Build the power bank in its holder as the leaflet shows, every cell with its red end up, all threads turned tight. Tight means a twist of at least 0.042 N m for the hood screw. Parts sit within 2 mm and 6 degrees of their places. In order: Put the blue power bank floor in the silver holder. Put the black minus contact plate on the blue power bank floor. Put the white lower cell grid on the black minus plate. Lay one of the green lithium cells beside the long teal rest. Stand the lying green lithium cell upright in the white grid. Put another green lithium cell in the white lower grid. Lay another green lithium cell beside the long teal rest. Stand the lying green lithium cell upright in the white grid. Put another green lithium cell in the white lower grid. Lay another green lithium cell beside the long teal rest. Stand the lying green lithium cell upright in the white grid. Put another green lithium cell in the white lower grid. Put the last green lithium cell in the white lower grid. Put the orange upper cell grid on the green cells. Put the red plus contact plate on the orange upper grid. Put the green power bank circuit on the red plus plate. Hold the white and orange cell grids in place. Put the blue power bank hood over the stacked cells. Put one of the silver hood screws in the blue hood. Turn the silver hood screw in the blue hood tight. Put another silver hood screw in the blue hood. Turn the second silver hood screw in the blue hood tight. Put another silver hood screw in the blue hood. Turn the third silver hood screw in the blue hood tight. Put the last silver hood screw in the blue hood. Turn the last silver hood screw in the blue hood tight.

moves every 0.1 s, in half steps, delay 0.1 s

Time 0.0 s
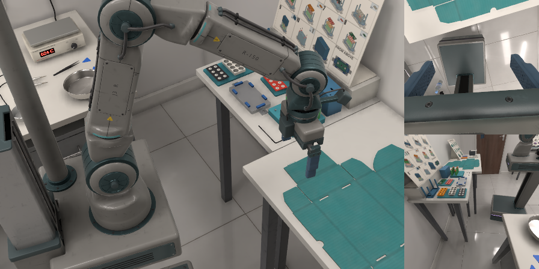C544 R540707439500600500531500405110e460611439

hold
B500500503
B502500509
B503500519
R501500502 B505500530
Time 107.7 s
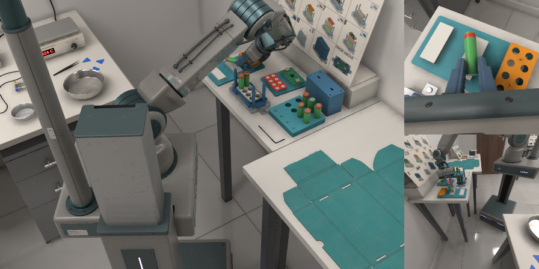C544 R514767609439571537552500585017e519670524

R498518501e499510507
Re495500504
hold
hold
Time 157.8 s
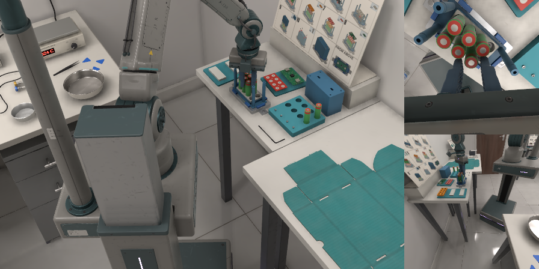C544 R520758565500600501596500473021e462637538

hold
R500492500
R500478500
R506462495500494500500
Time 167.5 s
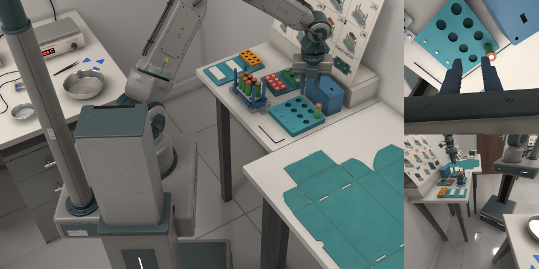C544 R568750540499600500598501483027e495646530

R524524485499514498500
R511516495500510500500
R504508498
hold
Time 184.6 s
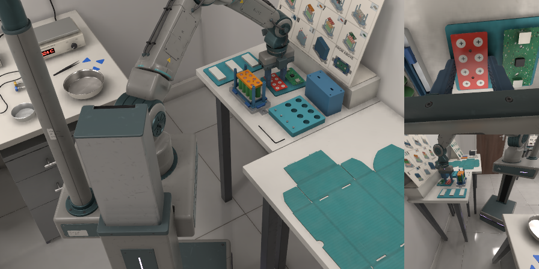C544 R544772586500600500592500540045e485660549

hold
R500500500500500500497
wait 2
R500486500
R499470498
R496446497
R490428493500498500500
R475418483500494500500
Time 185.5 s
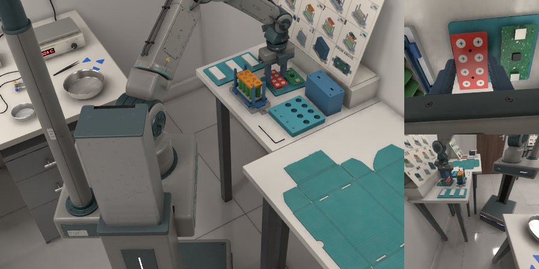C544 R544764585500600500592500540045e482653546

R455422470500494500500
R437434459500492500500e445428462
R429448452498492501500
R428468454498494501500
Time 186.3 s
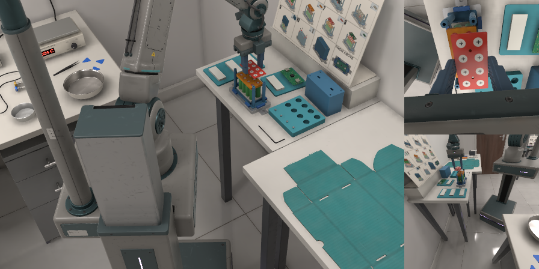C544 R522747570501600500588499548045e466632532

R496526497
R500514500
R500506500
hold
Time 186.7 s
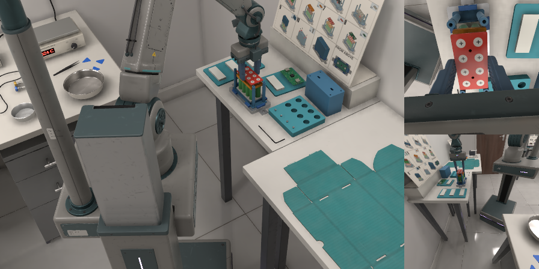C544 R521752570501600500587499549045e467633533

hold
hold
R500500500499500503500
R498502501
R499504503
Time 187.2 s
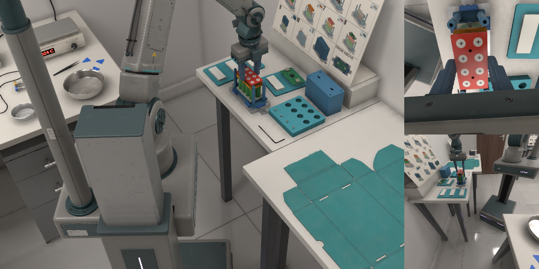C544 R521752570499600500587501549045e467634533

R499508503
R500510500
R500510500
R500500500 B500500500
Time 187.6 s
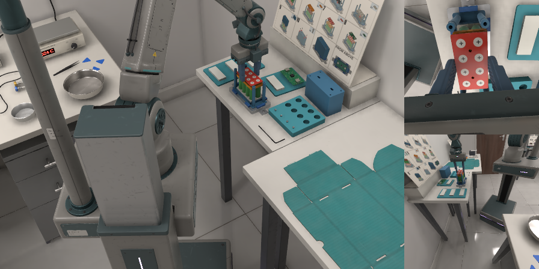C544 R521753570500600500587500549045e468634534

hold
hold
hold
hold
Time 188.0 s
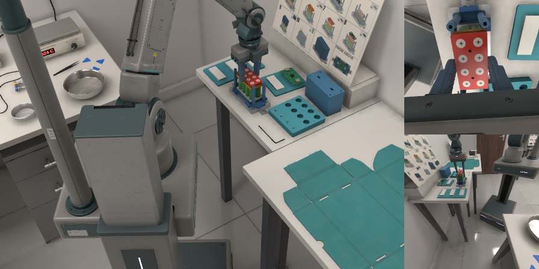C544 R521753570499600500587501549045e468634533

hold
R500496500
R500492500
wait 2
R500500500498500501500
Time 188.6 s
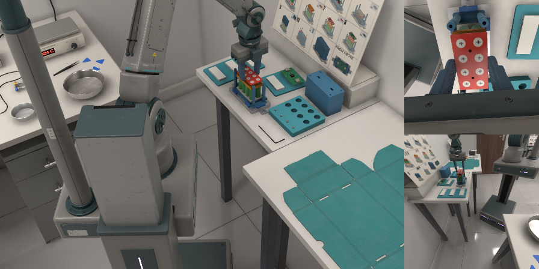C544 R521752570499600500587500549045e467634533

hold
hold
hold
hold
R500502500499500503500
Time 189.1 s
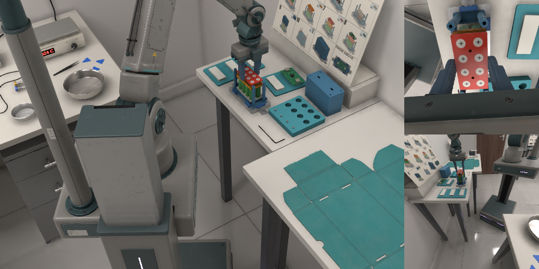C544 R521752570499600499587501549045e467634533

R500504500
R500508500
R500510500
R500510500
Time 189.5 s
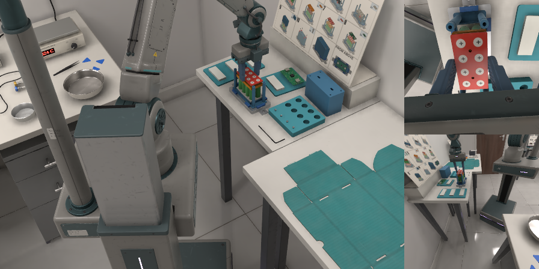C544 R521753570498600499587502549045e468635534

hold
hold
hold
R500500500500500500506
hold
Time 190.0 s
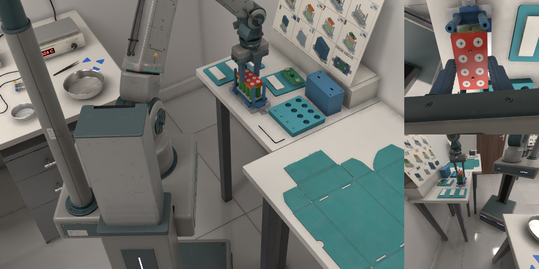C544 R521754570498600499587502549045e468635534

hold
hold
R500494500
R502482499
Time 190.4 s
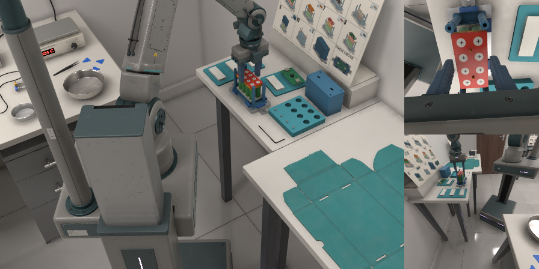C544 R521754570498600499587502549051e468635534

R513476505
R534478515500502500500
R559488528500504500500
R583500536502506499500
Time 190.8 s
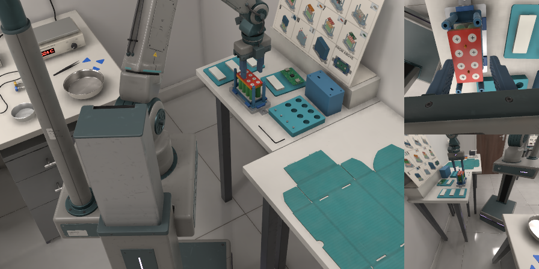C544 R526750572498600499588502548051e471636535

R595514542502506499497
R597524543501506497500
R595532544501506497500e559576536
R590540542501506497500e560582534
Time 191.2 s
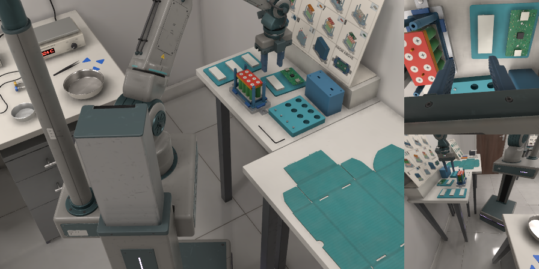C544 R545753581499600499590502544048e483650542

R579548536501506497500e558580524
R561552527e547570516
R539546517504502498500e532554512
R518536511504502498500
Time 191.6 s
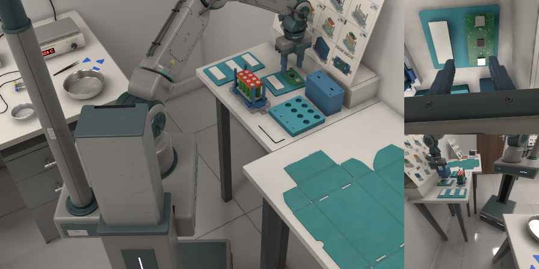C544 R560763588499600499591501541048e494665547

R506522504
R500510500
hold
R500500500
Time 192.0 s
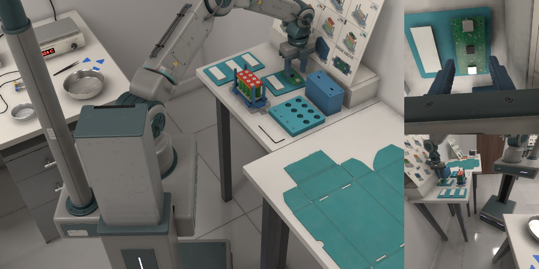C544 R561767589500600501592500540048e495667547

hold
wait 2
R500512500
R500522500
R500528500
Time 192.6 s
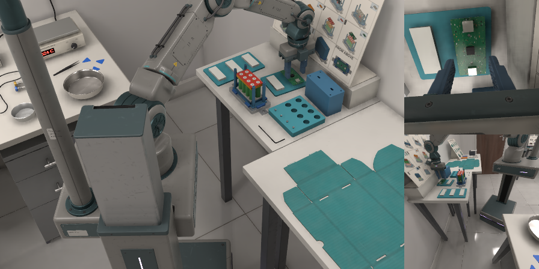C544 R561769589500600501592500540048e495669548

R500522500
R500514500
hold
hold
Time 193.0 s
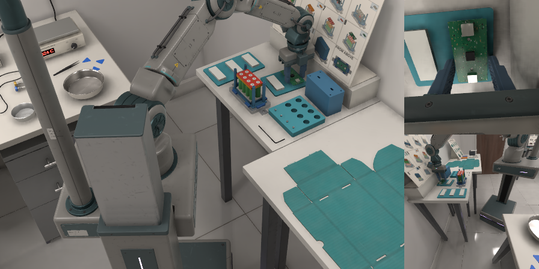C544 R561772589500600501592500540048e496670548

hold
R500500500498500501494
hold
hold
hold
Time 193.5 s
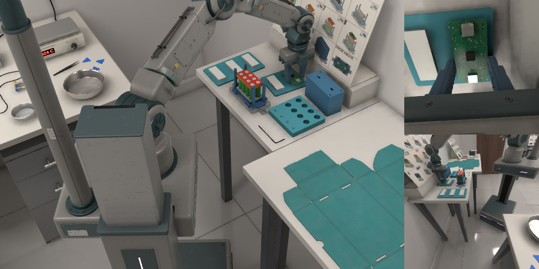C544 R561772589499600500592501540046e496671548

R500500500501500497496
hold
R499500498500500500500
hold
R500500500
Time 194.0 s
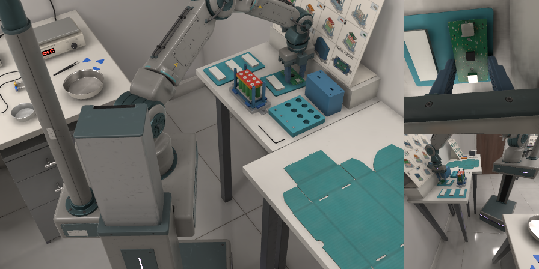C544 R561772589500600500592500540045e496670548

R500490500
R500476500
R500452500
R500432500
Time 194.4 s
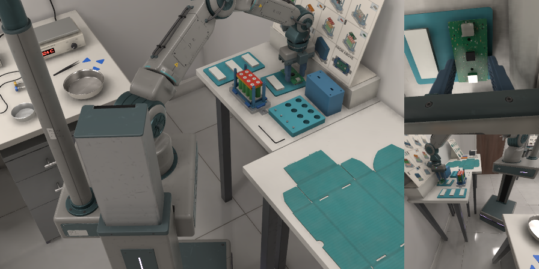C544 R561769589500600500592500540045e495668547

R489422494
R470428483500498500500
R446440470500496500500
R423450459498494501500
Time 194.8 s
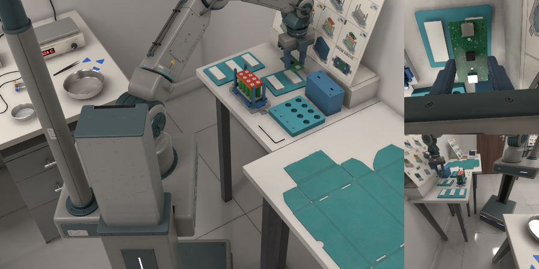C544 R557754586500600501591499541045e488654543

R408462450498494501500e429418471
R402472446498494501500e427422468
R404482446498494501500e434432462
R407490448498494501500e442442461
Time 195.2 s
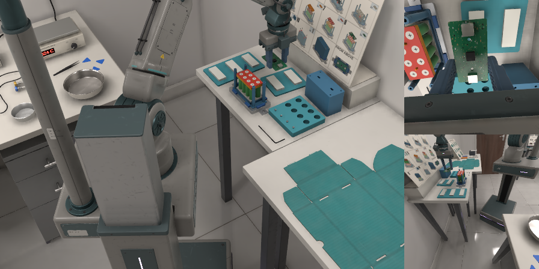C544 R539747576501600500589499545045e474638536

R420502456498494501500e456458468
R440514466e473474480
R465526481e489492494
R486530493501498502500e501506506
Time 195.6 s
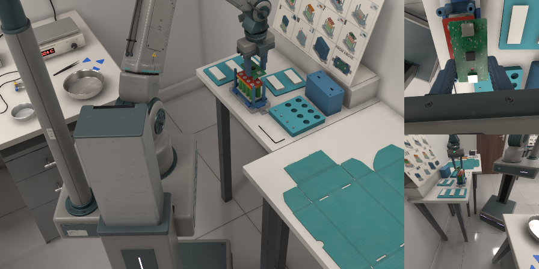C544 R524748567501600500588500548045e467632531

R497524499e506510508
R502512499500500500500e504504505
hold
hold
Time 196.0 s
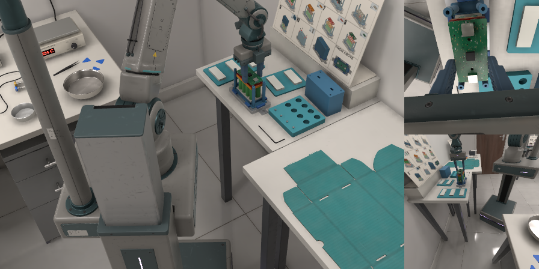C544 R523752567500600500588500548045e468633532

hold
hold
R498500501498500501500
R498504501
R500508500
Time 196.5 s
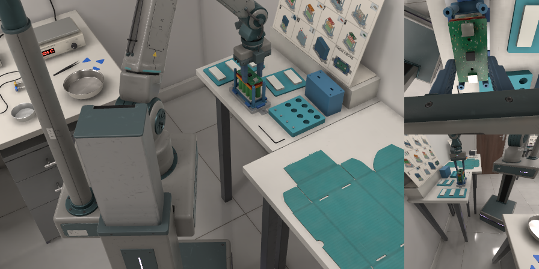C544 R523752567500600499588501548045e468633532

R500510500
R500506500501500502500
hold
hold
